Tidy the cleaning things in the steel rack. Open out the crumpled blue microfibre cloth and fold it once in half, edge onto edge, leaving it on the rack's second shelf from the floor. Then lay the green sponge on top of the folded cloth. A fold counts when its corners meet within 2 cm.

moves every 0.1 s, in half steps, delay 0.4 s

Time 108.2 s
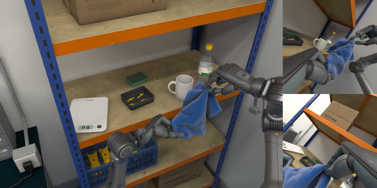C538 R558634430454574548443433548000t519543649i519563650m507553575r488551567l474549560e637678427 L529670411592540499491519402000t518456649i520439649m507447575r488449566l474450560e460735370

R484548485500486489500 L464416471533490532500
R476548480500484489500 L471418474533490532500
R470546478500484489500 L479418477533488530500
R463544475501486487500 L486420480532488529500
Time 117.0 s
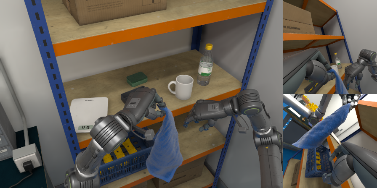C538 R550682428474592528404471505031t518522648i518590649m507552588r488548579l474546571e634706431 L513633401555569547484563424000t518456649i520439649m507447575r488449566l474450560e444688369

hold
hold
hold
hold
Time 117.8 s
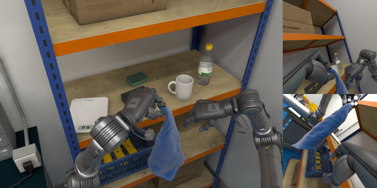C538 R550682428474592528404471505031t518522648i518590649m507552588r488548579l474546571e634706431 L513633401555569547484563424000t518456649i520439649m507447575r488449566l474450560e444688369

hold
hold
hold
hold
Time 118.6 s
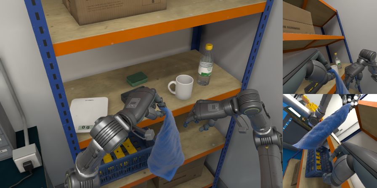C538 R550682428474592528404471505031t518522648i518590649m507552588r488548579l474546571e634706431 L513633401555569547484563424000t518456649i520439649m507447575r488449566l474450560e444688369

hold
hold
hold
hold
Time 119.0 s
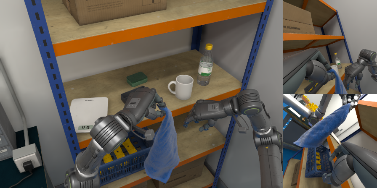C538 R550682428474592528404471505031t518522648i518590649m507552588r488548579l474546571e634706431 L513633401555569547484563424000t518456649i520439649m507447575r488449566l474450560e444688369

hold
hold
hold
hold
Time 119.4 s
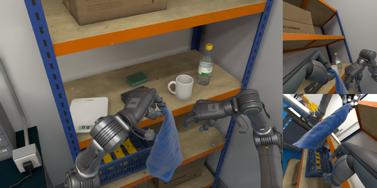C538 R550682428474592528404471505031t518522648i518590649m507552588r488548579l474546571e634706431 L513633401555569547484563424000t518456649i520439649m507447575r488449566l474450560e444688369

hold
hold
hold
hold
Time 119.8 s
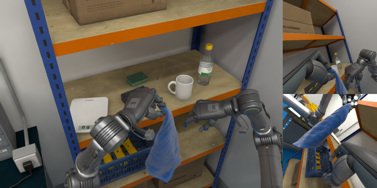C538 R550682428474592528404471505031t518522648i518590649m507552588r488548579l474546571e634706431 L513633401555569547484563424000t518456649i520439649m507447575r488449566l474450560e444688369

hold
hold
hold
hold
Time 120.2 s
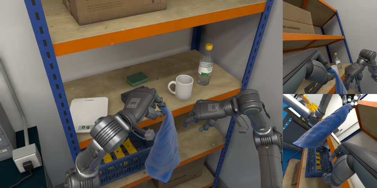C538 R550682428474592528404471505031t518522648i518590649m507552588r488548579l474546571e634706431 L513633401555569547484563424000t518456649i520439649m507447575r488449566l474450560e444688369

hold
hold
hold
hold
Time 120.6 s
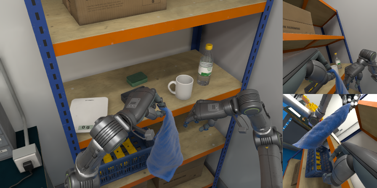C538 R550682428474592528404471505031t518522648i518590649m507552588r488548579l474546571e634706431 L513633401555569547484563424000t518456649i520439649m507447575r488449566l474450560e444688369

hold
hold
hold
hold
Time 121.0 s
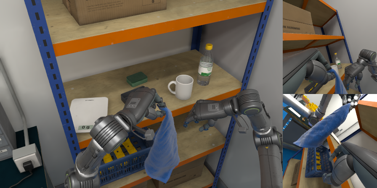C538 R550682428474592528404471505031t518522648i518590649m507552588r488548579l474546571e634706431 L513633401555569547484563424000t518456649i520439649m507447575r488449566l474450560e444688369

hold
hold
hold
hold
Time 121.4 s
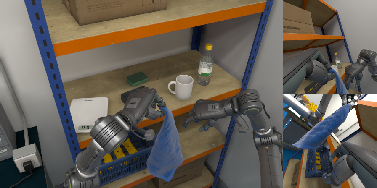C538 R550682428474592528404471505031t518522648i518590649m507552588r488548579l474546571e634706431 L513633401555569547484563424000t518456649i520439649m507447575r488449566l474450560e444688369

hold
hold
hold
hold
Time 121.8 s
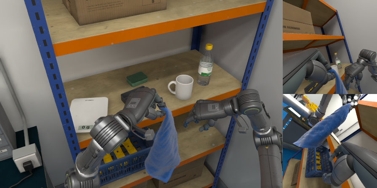C538 R550682428474592528404471505031t518522648i518590649m507552588r488548579l474546571e634706431 L513633401555569547484563424000t518456649i520439649m507447575r488449566l474450560e444688369

hold
hold
hold
hold
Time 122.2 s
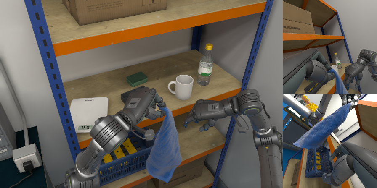C538 R550682428474592528404471505031t518522648i518590649m507552588r488548579l474546571e634706431 L513633401555569547484563424000t518456649i520439649m507447575r488449566l474450560e444688369

hold
hold
hold
hold
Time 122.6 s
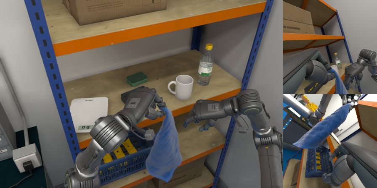C538 R550682428474592528404471505031t518522648i518590649m507552588r488548579l474546571e634706431 L513633401555569547484563424000t518456649i520439649m507447575r488449566l474450560e444688369

hold
hold
hold
hold
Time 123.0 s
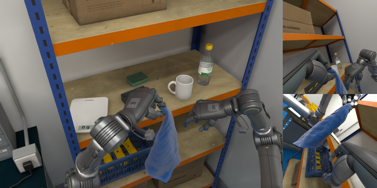C538 R550682428474592528404471505031t518522648i518590649m507552588r488548579l474546571e634706431 L513633401555569547484563424000t518456649i520439649m507447575r488449566l474450560e444688369

hold
hold
hold
hold
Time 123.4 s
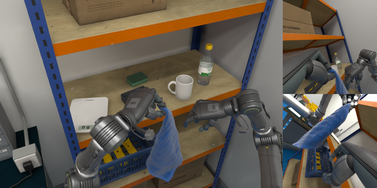C538 R550682428474592528404471505031t518522648i518590649m507552588r488548579l474546571e634706431 L513633401555569547484563424000t518456649i520439649m507447575r488449566l474450560e444688369

R496492500492500499500t500504500i500496500 L499500497500506500500
R490484505481500499500t500503500i500498500 L499500497500512500500
R484478509468502499500t500507499i500494499m500500498r500500498l501500499 L496500499500520500500
R480474512462502498500t500502500i500498500m499500500r499500500l501500500 L496500499502524501500
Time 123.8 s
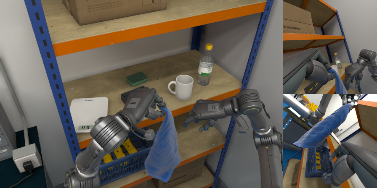C538 R550682428474592528404471505031t518522648i518590649m507552588r488548579l474546571e634706431 L513633401555569547484563424000t518456649i520439649m507447575r488449566l474450560e444688369

R479474511460504499500t500502500i500497500m499500500r499500500 L499500497503528499500
R477472508460504499500t500505499i500494499m500500499r500500499l500500499 L500500496501530498500
R476474506460504499500t500501500i500499500m501500501r500500501l500500501 L500500496501530498500
R473476504460504499500t500499500 L499500497500528500500
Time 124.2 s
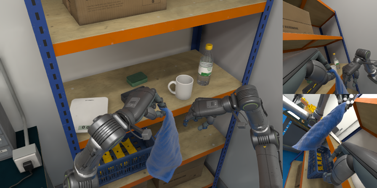C538 R548680429474595516404473509024t518527648i518586649m507552587r488548578l475546570e628706433 L513633401558570542478563425000t518456649i520439649m507447575r488449566l474450560e441690368

R470480501460502499500r500500501l500500501 L501502498500528500500
R468482499460502499500 L501502498500528500500
R464484493460502499500 L501502498501528498500
R463486490458504497500 L501500498501528498500
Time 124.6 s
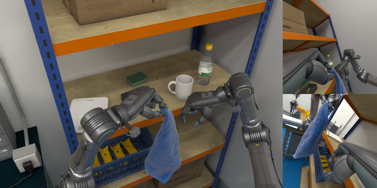C538 R544676430475597492404477518020t518529648i518583649m508551588r488548578l474546571e619704435 L514633401565570532466563431000t518456649i520439649m507447575r488449566l474450560e438692367

R459486484458504497500 L501500498500528500500t501485496
R458488482460504499500 L501500498500528500500
R455490478460504499500 L501502496500528500500
R453494478460504499500 L501502496500528500500t501485495i502513495
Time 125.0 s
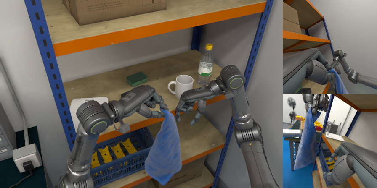C538 R539673429475592469405482524023t518527648i518584649m508551589r488548579l474546571e610705436 L514634400569570520454563437000t518456649i520439649m507447575r488449566l474450560e438693367

R452494475460504499500 L501502498500528500500
R452496473460504499500 L501500498500528500500
R460496476466502500500 L501500498500524500500
R469498481474502501500 L501500496500518500500
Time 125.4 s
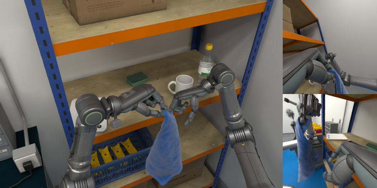C538 R531671425475581447405491530023t518527648i518584649m508551589r488548579l474546571e602707436 L515635400571570508444563446000t518456649i520438650m507447575r488449566l474450560e440694368

R482498486485502501500
hold
hold
hold
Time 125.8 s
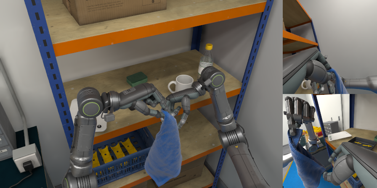C538 R523670420475567431405498533023t518527648i518584649m508551589r488548579l474546571e595711436 L515635400572570497436563455000t518455649i520438650m507447575r488449566l474450560e442693369

R499498497
hold
hold
hold
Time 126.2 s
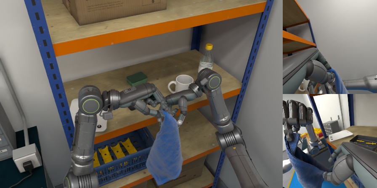C538 R522670419474564428406500533023t518527648i518584649m508551589r488548579l474546571e595712436 L515635399571570495435563457000t518455649i520438650m507447575r488449566l474450560e442693369

hold
hold
hold
hold
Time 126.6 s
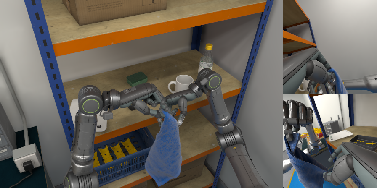C538 R522670419474564428406500534023t518527648i518584649m508551589r488548579l474546571e595712436 L515635399571570495435563457000t518455649i520438650m507447575r488449566l474450560e442693369

hold
hold
hold
hold
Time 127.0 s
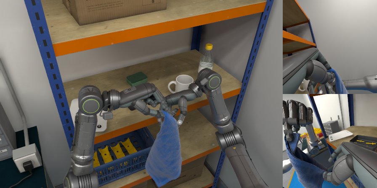C538 R522670419474564428406500533023t518527648i518584649m508551589r488548579l474546571e595712436 L515635399571570495435563457000t518455649i520438650m507447575r488449566l474450560e442693369

hold
hold
hold
hold
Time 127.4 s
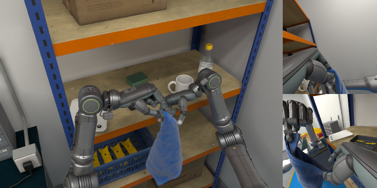C538 R522670419474564428406500533023t518527648i518584649m508551589r488548579l474546571e595712436 L515635399571570495435563457000t518455649i520438650m507447575r488449566l474450560e442693369

hold
hold
hold
hold
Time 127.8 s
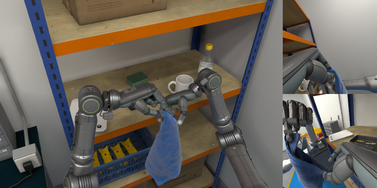C538 R522670419474564428406500533023t518527648i518584649m508551589r488548579l474546571e595712436 L515635400571570495435563457000t518455649i520438650m507447575r488449566l474450560e442693369

R500500496502498501500t500501500
R495510490506492502500
R494520483512486502500t500505499i500496499m500500499r500500499l501500499
R492528476516482504500t500501500i500499500m499500500r500501500l501500500
R492530471516480504500t500501500i500499500r500501500
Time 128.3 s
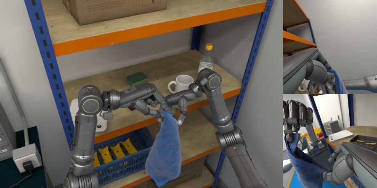C538 R522670419474564428406500533023t518527648i518584649m508551589r488548579l474546571e595712436 L515635399571570495435563457000t518455649i520438650m507447575r488449566l474450560e442693369

R494530466514484503500t500504499i500496499m500500499r500500499l500500499
R495528462512486502500t500509498i500491498m500500496r500500496l500500497
R497524463507490503500t499499500i499502500m500501500r500499500l501500500
R498518465506492502500t500500501i500500501r500500501l500500501
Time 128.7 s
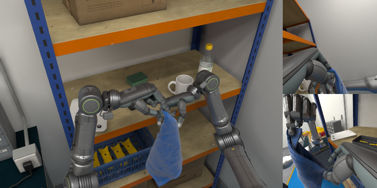C538 R521674417479568430403496526020t518530648i518583649m507551588r488548578l475546571e592715435 L515635400571570495435563457000t518455649i520438650m507447575r488449566l474450560e442693369

R499512476t500494501i500504501m500500503l500500502
Rt500497501i500501501r500500501
hold
hold
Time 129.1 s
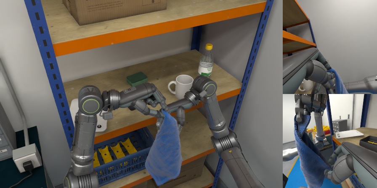C538 R521679411483572433402493517015t518533647i518580648m507552586r488548577l475546570e590719435 L515635399571570495435563457000t518455649i520438650m507447575r488449566l474450560e442693369

hold
hold
R500496496t500504500i499495500
R500494494t500506500i499494500
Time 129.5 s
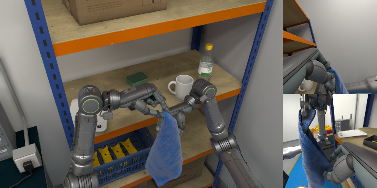C538 R521680409484573434402492516020t518529648i518583650m507551588r488548578l474546571e590720435 L515635399571570495435563457000t518455649i520438650m507447575r488449566l474450560e442693369

R499492491t500506500i500493500
R501492492t500505500i501493500
Rt500505500i501493500
R500496496t500505500i501493500
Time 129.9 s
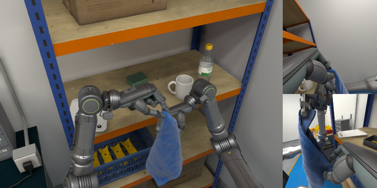C538 R521680409484573433402492516017t518531648i518581650m507551588r488548579l474546571e590720435 L515635399571570495435563457000t518455649i520438650m507447575r488449566l474450560e442693369

Rt500505500i501493500
Rt500505500i501493500
Rt500505500i501493500
Rt500505500i501493499
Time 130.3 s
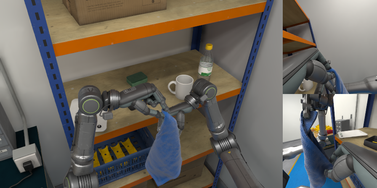C538 R521679408484573434402492516006t518538648i519572650m507551588r488548579l474546571e590719435 L515635399571570495435563457000t518455649i520438650m507447575r488449566l474450560e442693369

Rt500505499i501493498
Rt500506499i501494498
Rt500507499
Rt500505498
